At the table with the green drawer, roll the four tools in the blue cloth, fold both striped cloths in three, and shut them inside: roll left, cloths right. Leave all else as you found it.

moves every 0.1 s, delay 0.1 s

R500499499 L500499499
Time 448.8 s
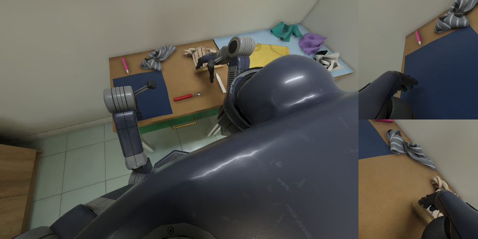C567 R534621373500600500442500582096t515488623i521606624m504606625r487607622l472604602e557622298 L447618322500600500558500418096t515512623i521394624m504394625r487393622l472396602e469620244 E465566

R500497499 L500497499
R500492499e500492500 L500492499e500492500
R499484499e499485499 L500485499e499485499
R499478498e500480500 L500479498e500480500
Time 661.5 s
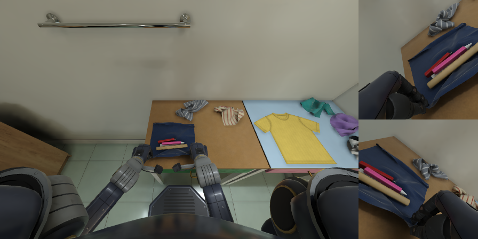C554 R521658299497599512501488599000t515539626i525551626m506549627r490543556l478542551e539615191 L464658297504599511500511401000t516457626i525450626m507452626r490457556l478458551e415615202 E500554

R501503494 L501503495501500500500
R501502497
hold
hold
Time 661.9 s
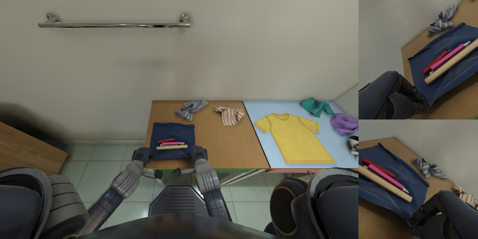C554 R520659296497599514501486599000t515539626i525551626m506549627r490543556l478542551e539612187 L464660295504599514500514401000t515457626i525450626m506452626r490457556l478458551e414613200 E500554

hold
hold
hold
R501500501
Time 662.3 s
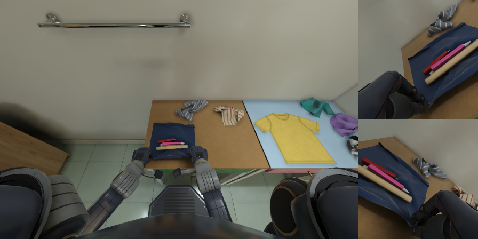C554 R520659296497599514501486599000t515539626i525551626m506549627r490543556l478542551e539612187 L464660295504599514500514401000t515457626i525450626m506452626r490457556l478458551e414613200 E500554

L500500501
hold
L501500500
hold
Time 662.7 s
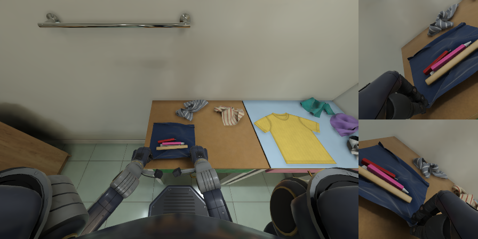C554 R521659297497599514501486599000t515539626i525551626m506549627r490543556l478542551e539612187 L464660296504599514501514401000t515457626i525450626m506452626r490457556l478458551e414613200 E500554

hold
hold
hold
hold
hold
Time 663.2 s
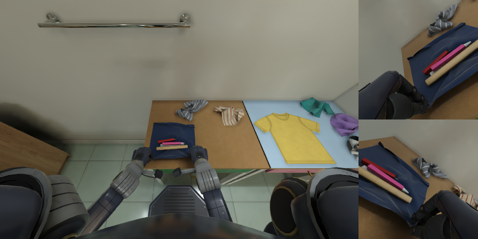C554 R521659297497599514501486599000t515539626i525551626m506549627r490543556l478542551e539612187 L464660296504599514500514401000t515457626i525450626m506452626r490457556l478458551e414613200 E500554

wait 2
R501501498501500500500 L500501498
R501502497 L500502497501500500500
R501503496501500500500 L500503497
R501505495501500500500 L500504496501500501500
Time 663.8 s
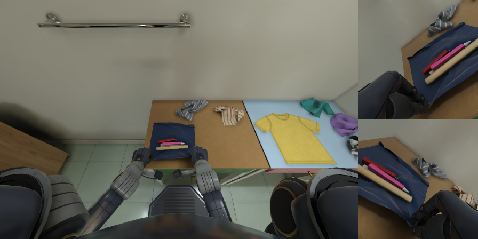C554 R521660296497599515501485599000t515539626i525551626m506549627r490543556l478542551e539611186 L464660295504599514500514401000t515457626i525450626m506452626r490457556l478458551e414612199 E500554

R502506494501500500500 L500505495
R502505494501500500500 L500505495501500500500e497494496
R501505495501500500500 L500504495e497494496
R501505495501500500500 L500504495501500500500e499495495
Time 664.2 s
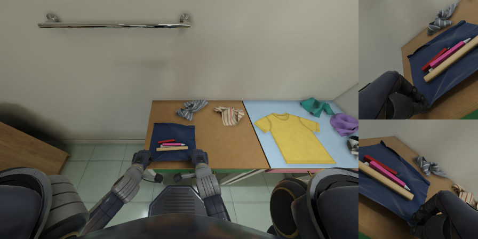C554 R521662294497599516501484599000t515539626i525551626m506549627r490543556l478542551e540609184 L464663293504599516500516401000t515457626i525450626m506452626r490457556l478458551e413610197 E500554

R501504496501500500500 L500504497
R501503497501500500500 L500503498501500500500
hold
hold
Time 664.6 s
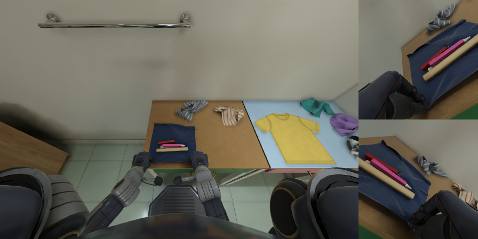C554 R521664292497598518501483598000t515539626i525551626m506549627r490543556l478542551e539606182 L464664292504598517500517401000t515457626i525450626m506452626r490457556l478458551e413609196 E500554

R501500500
hold
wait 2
Rt501510496i498496498m500495496r500499501l500499501 Lt500490497i498504499m500503498r500500501l500500501
Rt500502498i499503500m501504498r500500503l500500503 L500499499t500500499i499497500m500495499r500500503l501502504
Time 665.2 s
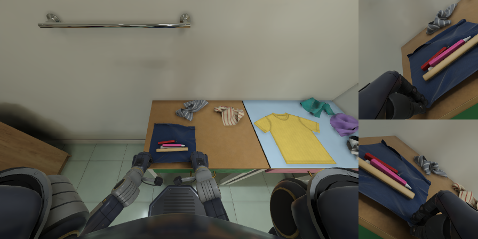C554 R521664292497598518501482598000t515540626i525551626m506549627r490543556l478542551e539606182 L464664292504598517500517401000t516457626i525450626m506453626r490457556l478458551e413609196 E500554

R501499499t500493499i500510500m501512499r500498508l501498506 Lt499511499i500488501m500487499r500502507l501502506
Rt500490499i500511499m500513499r500498508l501498507 Lt500513499i500486501m501486500r500502508l501502506
Rt499490500i500509499m500511500r500498506 Lt500512499i500486500m500489501l500501504
Rm500504500r500499503l500499503 Lt500506499i499495498m500495500r500501503
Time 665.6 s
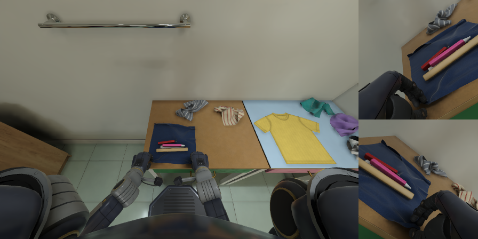C554 R522664292497598518501482598009t515535624i524559626m507559625r490541563l479540557e539606182 L464664292504598517500517401008t515464625i524441627m507442625r490459563l479460557e413608195 E500554

Rt500498500m500501500 Lt500502500i499500499l500500502
Rr500500501 Lr500500501
hold
L501499499
R500499499
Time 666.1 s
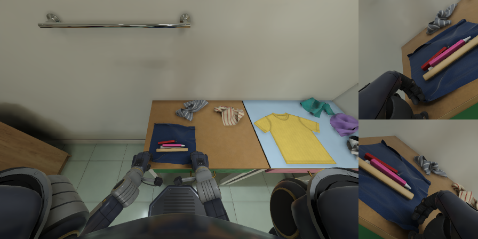C554 R522664292497598518501482598019t515530624i524564625m507564625r490540566l478539560e539606182 L464664292504598517500517401019t515470625i523437626m507437625r490460566l478461560e413608195 E500554

L500499499
R501499499 L500499499
R501499499
L501499500
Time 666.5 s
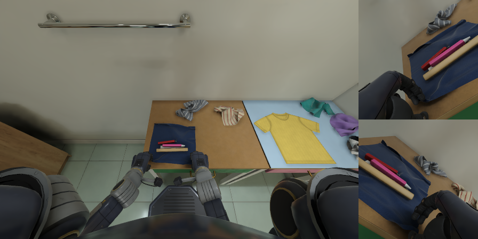C554 R521664292497598518501482598019t515530624i524564625m507564625r490540566l478539560e539606182 L464664291504598517500517401019t515470625i523437626m507437625r490460566l478461560e413608195 E500554

hold
hold
hold
hold
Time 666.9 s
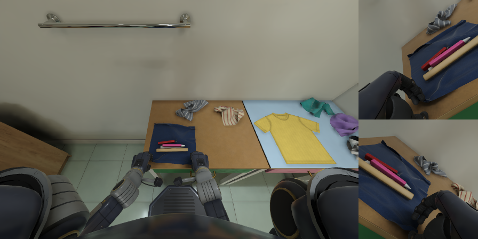C554 R522664291497598518501482598019t515530624i524564625m507564625r490540566l478539560e539605181 L464663291504598517500517401019t515470625i523437626m507437625r490460566l478461560e413608195 E500554

hold
R500498500 L500498499t500503500i500496500m500496500
R501496499 L500497499
R501493499 L501495499t500503500
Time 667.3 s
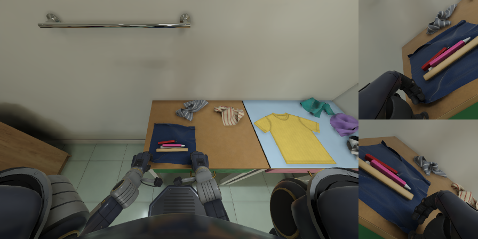C554 R521663291497598518501482598019t515530624i524564625m507564625r490540566l478539560e539605181 L464663291504598517500517401022t515472625i523435626m507435625r490460566l478461560e413608195 E500554

R501490499 L501493499
R503489500500499500500 L500492499
R504489504499497500500 L500492500
R506489510498493499500 L502491501
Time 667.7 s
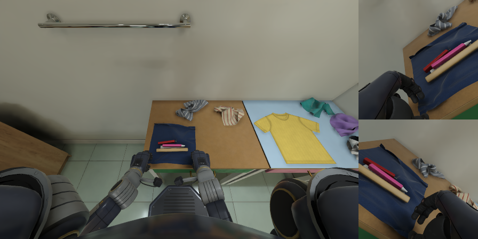C554 R522659291497598518500482598019t515530624i524564625m507564625r490540566l478539560e541605181 L464660291504598517500517401026t515474625i523433626m507433625r490460566l478461560e413607194 E500554

R508490516498490498500 L503492502499499500500
R508490519498487498500 L505493507498499501500
R509490521497486499500 L507493512497499501500
R509489522497486499500 L509493514497499501500
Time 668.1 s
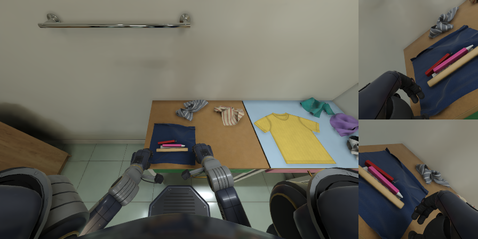C554 R525654298496599514483486597019t515530624i524564625m507564625r490540566l478539560e551617190 L465657293503599515501515401026t515474625i523433626m507433625r490460566l478461560e413610197 E500554

R508490522498486498500 L509493515497499501500
R507491521498486498500 L509494515496498501500
R505493520498486499500 L509494514496498501500
R502496518499486500500 L509493514497499501500
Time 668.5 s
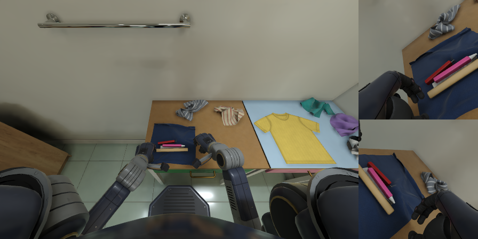C554 R529650308496600509461490592019t515530624i524564625m507564625r490540566l478539560e555628207 L469654299501600510504510401026t515474625i523433626m507433625r490460566l478461560e420620206 E500554

R499499517500486501500 L509494514497499501500
R496501516501486501500 L508495515497498501500
R495502516502486501500 L507496516498497500500
R495502515502486502500 L507498516498497500500
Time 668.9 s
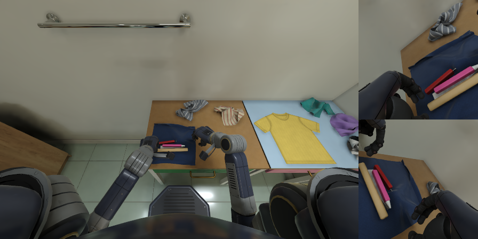C555 R527650316494599508442490581019t515530624i524564625m507564625r490540566l478539560e555634221 L472651306500600505506505400026t515474625i523433626m507433625r490460566l478461560e430629216 E500554

R494502515501486502500 L506499516498497500500
R494502515501486501500 L506499516499497500500
R495502515502486501500 L506499516499497500500
R495502515502486502500 L505499516499497500500
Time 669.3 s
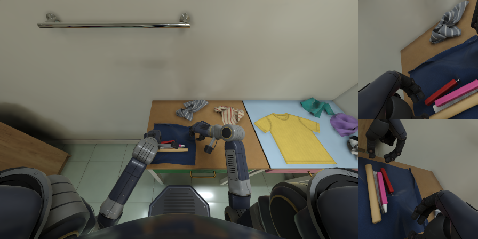C555 R525651323490599508426487566019t515530624i524564625m507564625r490540566l478539560e555636233 L475651313500600502511502401026t515474625i523433626m507433625r490460566l478461560e438633225 E500554

R494502515502486502500 L505500516499497500500
R494502514501487501500 L505500516499497500500
R495502513501488501500 L505499514499497500500
R496501509501491501500 L504499509500497500500
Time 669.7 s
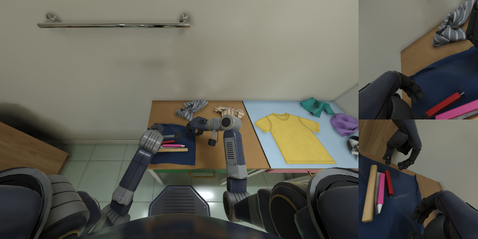C555 R522652330486599508414484549019t515530624i524564625m507564625r490540566l478539560e556636244 L478651320500600500515500401026t515474625i523433626m507433625r490460566l478461560e445635233 E500554

R498500505501494501500 L502499505
L501499502
hold
hold
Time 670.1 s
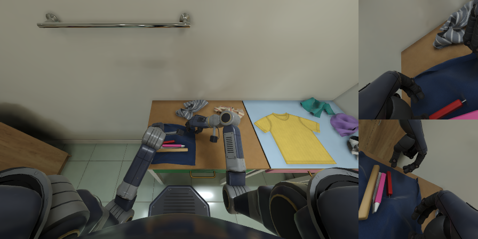C555 R521652332484598508411482542019t515530624i524564625m507564625r490540566l478539560e556635249 L479651323500600500517500402026t515474625i523433626m507433625r490460566l478461560e448636236 E500554

hold
hold
hold
R499500498 L500500498
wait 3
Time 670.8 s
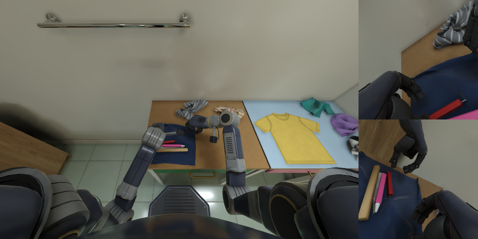C555 R521653331484598508411482542019t515530624i524564625m507564625r490540566l478539560e556635249 L479651322500600500517500402026t515474625i523433626m507433625r490460566l478461560e448636236 E500554

R499502498499499498500m500501500 L503501500498500499500t500496500i500502500m500501500
R498505495499497496500 L508503501495501499500t500492498i500504499m500503499r500500498l501500498
R497507493498496495500 L513505502493502499500t500497500i500502500m500501500r500501500l501500500
R497509491497495494500 L516507502492502499500t500501500m500501500r500500501
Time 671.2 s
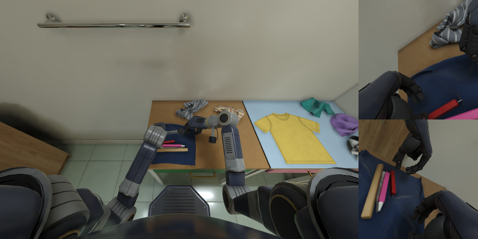C555 R521654330488599506409486539019t515530624i524564625m507564625r490540566l478539560e556635249 L481652323501600495516495401019t515469624i523435625m507434625r490460565l479461559e450636238 E500554

R497511491497495493500 L517507502491502499500r500500501l500500501
R496511491498495493500 L517507502491503498500
R497509492498496495500 L513507502493502499500
R498508494498497496500 L508507501496501499500
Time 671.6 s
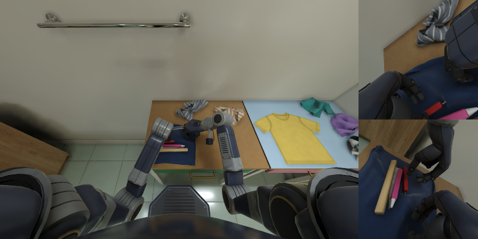C555 R519659327496600502406496533019t515530624i524564625m507564625r490540566l478539560e556635250 L488655323502599483513483402021t515471624i523435626m507435625r490460566l479461560e455635245 E500554

R498506496 L504507499
R499505498 L501507498
R500505499 L501507498500500500500
R500505500 L501507499
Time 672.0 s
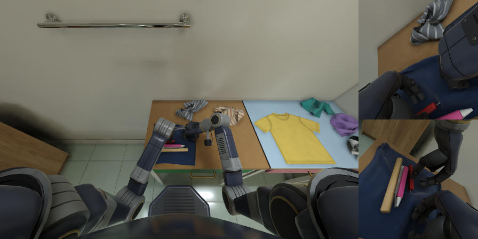C555 R519662325500600500405500531019t515530624i524564625m507564625r490540566l478539560e556635249 L490659324503598480512479403021t515471624i523435626m507435625r490460566l479461560e456635246 E500554

R500505500 L501507499
R500506499 L501507498
R500506499 L501507498
R500505499 L501507498
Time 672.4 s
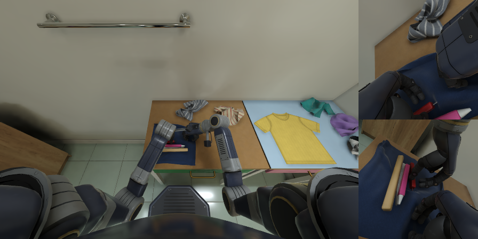C555 R519665325500600500405500531019t515530624i524564625m507564625r490540566l478539560e556635249 L491662323503598479512479403021t515471624i523435626m507435625r490460566l479461560e455635245 E500554

R500503499 L501505499
R500502499 L501504499
R500502499
hold
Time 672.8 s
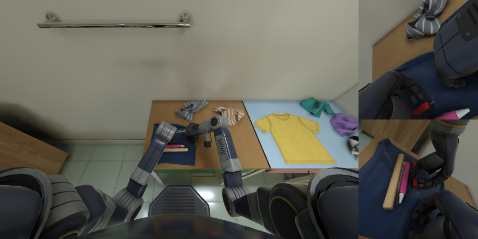C555 R519666326500600500405500531019t515530624i524564625m507564625r490540566l478539560e556635248 L491665323503598479512479403021t515471624i523435626m507435625r490460566l479461560e455635245 E500554

Rt500499500
hold
Rt500499501
hold
Rt500502500m500499500 L500500499502500500500
Rt500507498i499497500m500496499r500500497l501501498 L500500499505500501500
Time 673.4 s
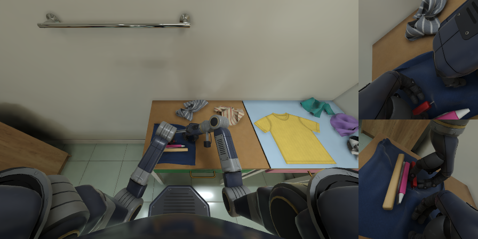C555 R519666326500600500405500531019t515530624i524564625m507564625r490540566l478539560e556635249 L491665323503598480512480403021t515471624i523435626m507435625r490460566l479461560e455635245 E500554

Rt500505499 L500500498507500501500
Rt500503500i500499500m500498500r500500497l501500497 L500500498508500501500
Rt500499500r500500497l500500498 L500500498508500501500
Rt500499500r500501498l500500498 L500500498506500500500
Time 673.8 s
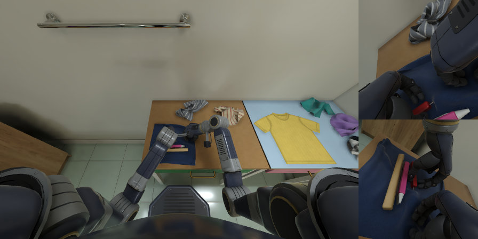C555 R519666326500600500405500531011t515535623i523562625m507561624r490540563l479540557e556635248 L491665323501599489512489401021t515471624i523435626m507435625r490460566l479461560e452636241 E500554

L500500499504500500500
Rt500498500r500500501l500500501
hold
Rt500498501r500500502
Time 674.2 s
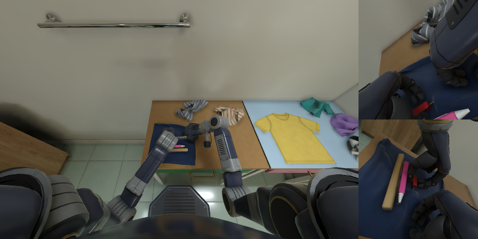C555 R519666326500600500405500531012t515534623i523562625m507561625r490541562l479540556e556635248 L491665323501600495512495401021t515471624i523435626m507435625r490460566l479461560e449636238 E500554

Rl500500501
Lt500499500i500502500
Rr500500501 Lt500495500i500506500m500504500
hold
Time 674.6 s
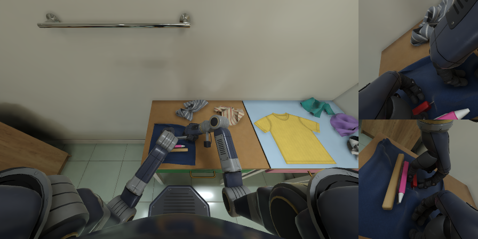C555 R519666326500600500405500531013t515533624i524562625m507561625r490541563l478540557e556635248 L491665323501600495512495401021t515471624i523436626m507435625r490460566l479461560e449636238 E500554

Rl501500501 Lt500495500i500506499m500504500
Lt500496500i500506500m500504500
Lt500501500i500501500m500504501
Lm500502500
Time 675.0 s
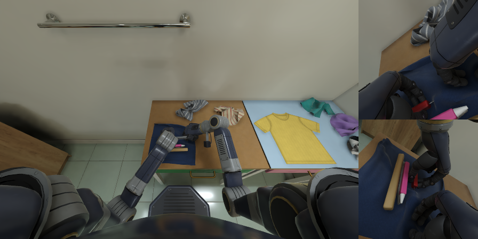C555 R519666326500600500405500531013t515533624i524562625m507561625r490541564l479540558e556635249 L491665323501600495512495401012t515467625i524442626m507440625r490460566l479461560e449636238 E500554

Lt501492498i499504498m500502499r500500499l500500499
Lt501484495i499508497m499504497r500500497l500500497
Lt502480494i498510497m499507497
Lt502482494m499507496r500500497l501500497
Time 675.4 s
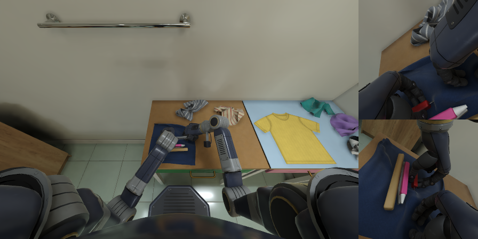C555 R519666326500600500405500531013t515533624i524562625m507561625r490541564l479540558e556635249 L491665323501600495512495401010t515466624i524442625m506441625r490460564l479461558e449636238 E500554

Lr500500497l501499497
Lr500500497
Li499510496r500500497l500500498
Lr500500497l500500498
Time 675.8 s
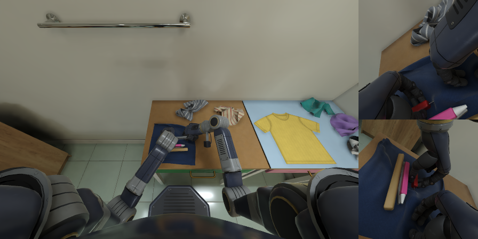C555 R519666326500600500405500531013t515533624i524562625m507561625r490541564l479540558e556635249 L491665323501600495512495401009t514466624i523443626m506441625r490460561l479460555e449636238 E500554

hold
Lm500507497r500499498l500499498
L499499499
L498499499
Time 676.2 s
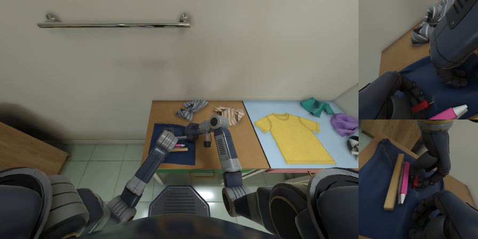C555 R519666326500600500405500531013t515533624i524562625m507561625r490541564l479540558e556635248 L491665323501600495512495401009t514466624i524443625m506441625r490460558l479459552e449636238 E500554

L496498500r499499499l500499499
L495498500
L495498500
L495498500r500499499
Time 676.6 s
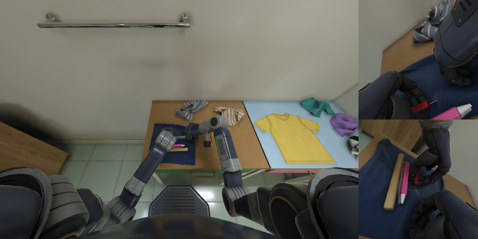C555 R519666326500600500405500531013t515533624i524562625m507561625r490541564l479540558e556635248 L489665323501600495512495401009t514466624i524443625m506441625r490459557l478458551e449636238 E500554

L495498499
L495499499
L494499499
L494499499
